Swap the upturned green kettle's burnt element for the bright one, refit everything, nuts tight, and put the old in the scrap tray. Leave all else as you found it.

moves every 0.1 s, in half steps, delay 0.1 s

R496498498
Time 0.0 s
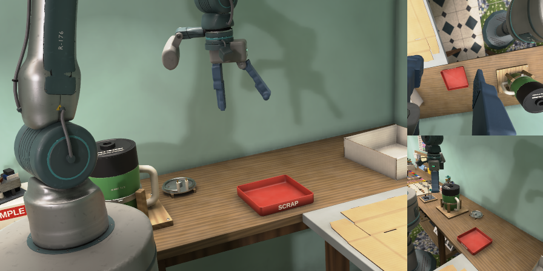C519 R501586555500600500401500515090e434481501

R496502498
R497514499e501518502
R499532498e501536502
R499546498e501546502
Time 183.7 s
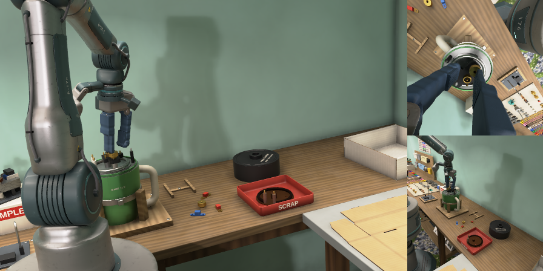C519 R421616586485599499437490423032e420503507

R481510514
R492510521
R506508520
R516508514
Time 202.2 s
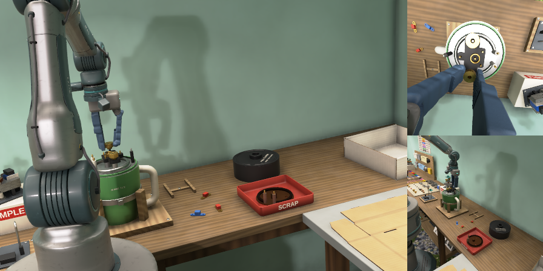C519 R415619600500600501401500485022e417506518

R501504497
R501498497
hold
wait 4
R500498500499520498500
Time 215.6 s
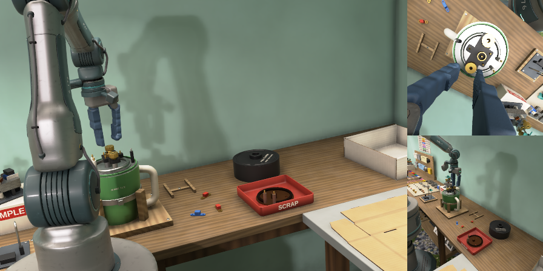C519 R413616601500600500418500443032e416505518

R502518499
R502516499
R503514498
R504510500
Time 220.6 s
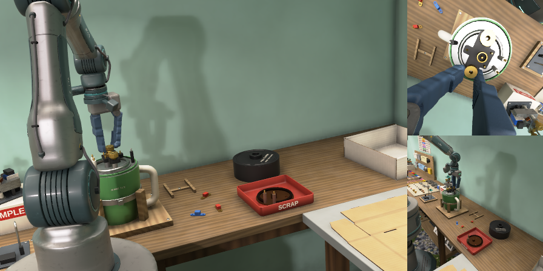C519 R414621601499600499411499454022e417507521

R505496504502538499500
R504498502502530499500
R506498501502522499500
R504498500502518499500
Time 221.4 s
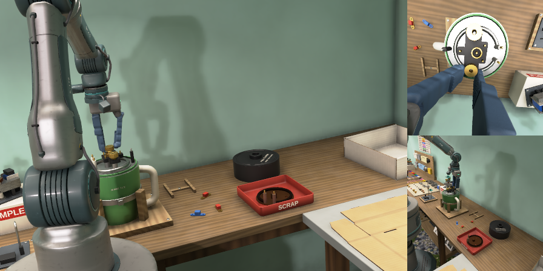C519 R414621603500600500401499486022e417507522

R505498497500516500500
R506498494499516498500
R506498494499516498500
R506498494499516498500
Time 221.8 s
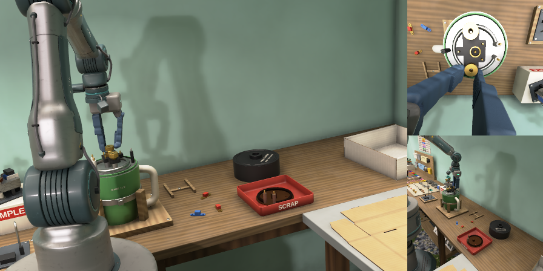C519 R415621604499600500400499495023e417507522

R505498492500514500500
R503498489499510498500
hold
hold
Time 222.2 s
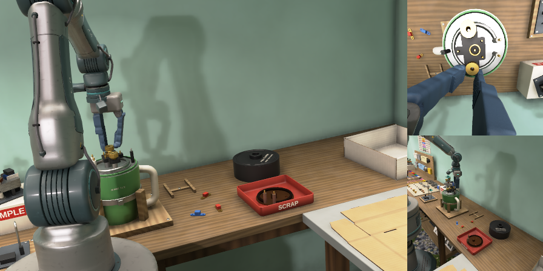C519 R415621605500600501400500503020e417507522

R501498497500500500500
hold
hold
hold
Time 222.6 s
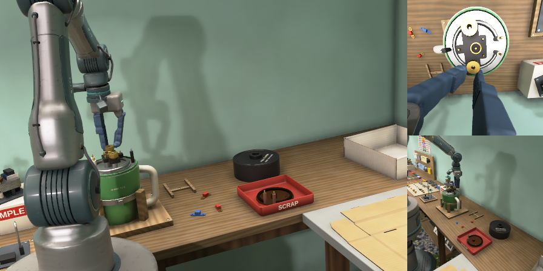C519 R415621606500600502400500503017e417507523

R498498489499502498515
hold
hold
hold
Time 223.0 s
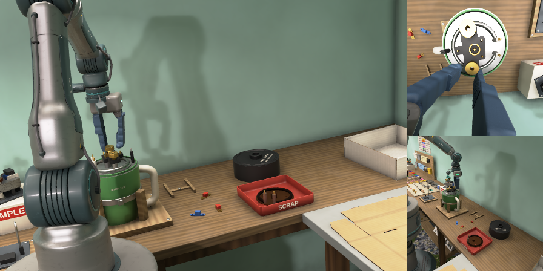C519 R415621605500600502400500503032e417507523

hold
R501498494498500501500
R498498489
R496498486497472499500
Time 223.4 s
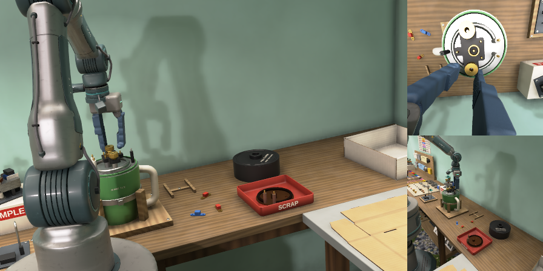C519 R415621604500600501400500504032e417507523

R494496483497436499500
R495496484500416500500
R498498485501414502500
R501498490500440500500
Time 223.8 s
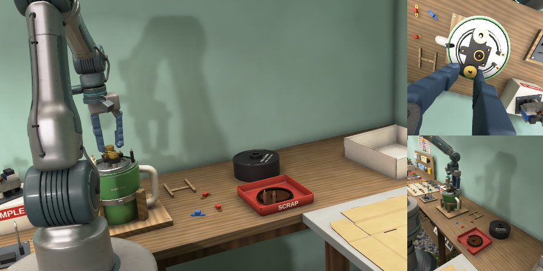C519 R414621602500600500409500459032e416506521

R503498498
R503498501500496500500
R503498501500500500468
hold
hold
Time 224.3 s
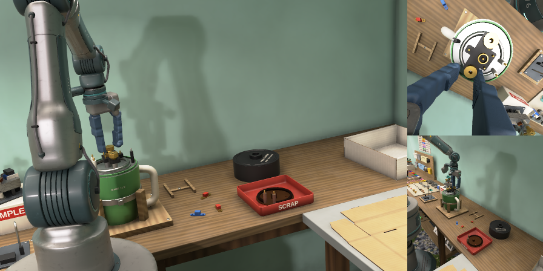C519 R414621601500600500418500442032e417506520

hold
hold
hold
hold
hold
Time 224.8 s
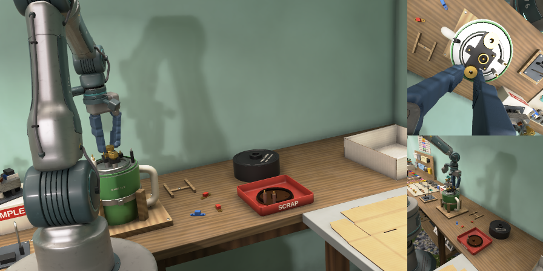C519 R414621601500600500418500443023e417506521

R504498502502520499500
R503498505502538499500
R504498507502546499500
R504498507502546499500
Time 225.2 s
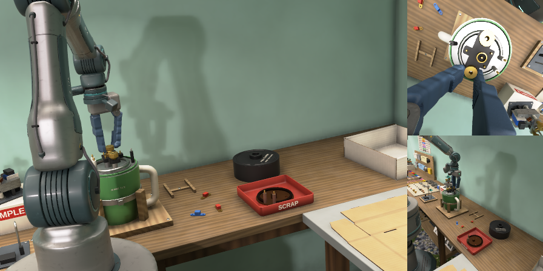C519 R414621601500600499410500457022e417506521

R504498507502548499500
R504498507502548499500
R501498494500486500500
hold
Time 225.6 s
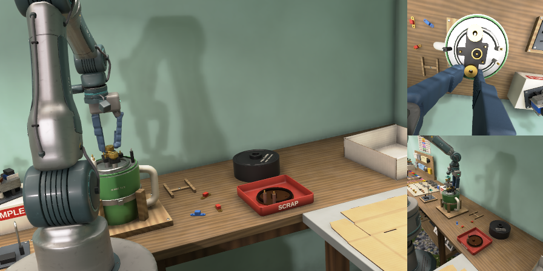C519 R414621603500600499401500483023e417507522

hold
hold
hold
R504498495499512498500
R505498497499524498500
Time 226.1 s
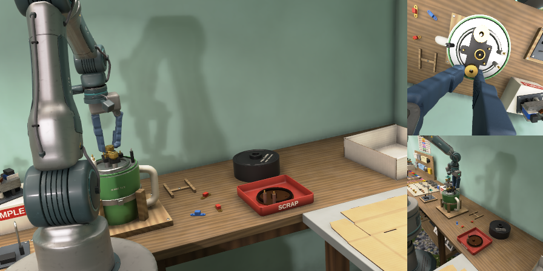C519 R414621602500600500405500468022e417507522

R503498498500532500500
R504498500500532500500
R505498497500522500500
hold
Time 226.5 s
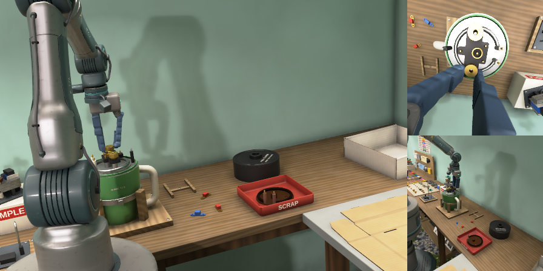C519 R414621603500600500401499484022e417507522

hold
R501498497500500500500
hold
hold
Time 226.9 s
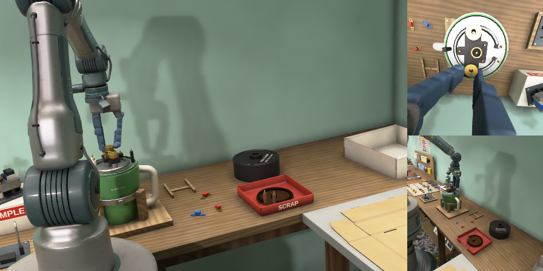C519 R414621603499600500401499487022e417507522

hold
R501498497500500500500
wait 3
R501498497500502500510
hold
R501498494501506497500
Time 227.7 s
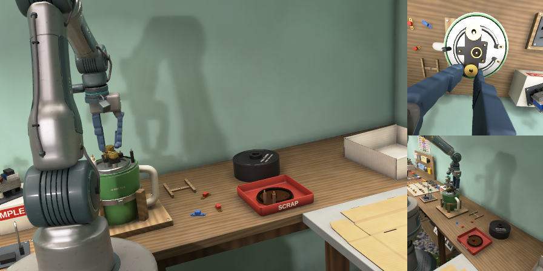C519 R414621603499600500401499487032e417507523

R503498493
hold
R501486497
R501466497500500500488
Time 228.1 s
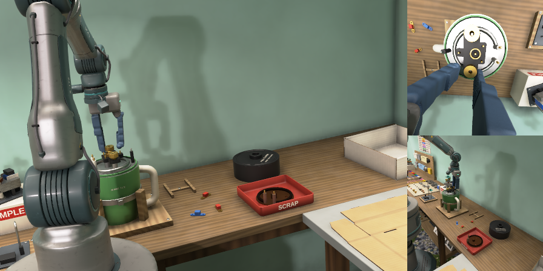C519 R414621603500600500401500489032e417507522

R515456502501502502500
R540458508501506502500
R577470518502514503500
R610482528503522505500
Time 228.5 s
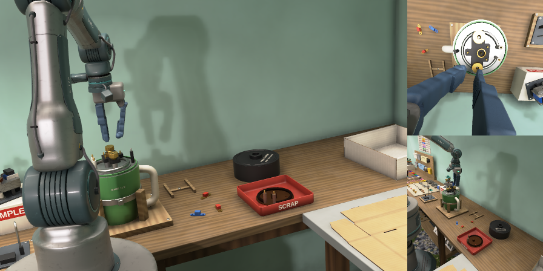C519 R420613604499600500400499492020e418506519

R629500532505530508500
R633514535506534510500
R632534533506538510500
R626552532506542510500
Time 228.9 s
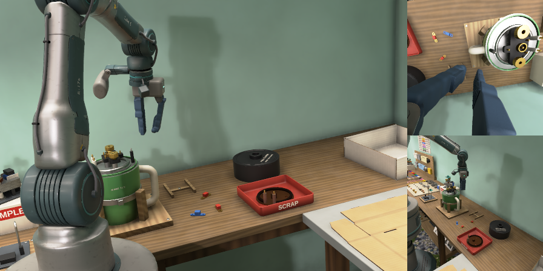C519 R446614611492600505401492514020e427508525

R615572529506544510500
R601590526506542513500
R582608522506540513500
R565624516505538511500
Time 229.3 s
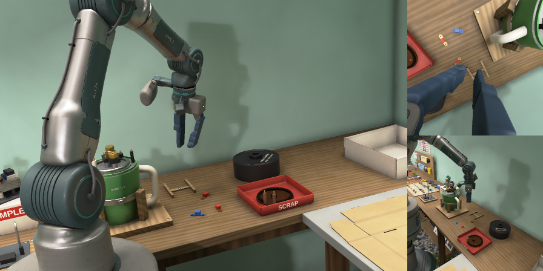C519 R470631618484598511411481542020e441516536

R542626511504534510500
R525618506503526508500
R508596502502518506500
R502570499501512502500
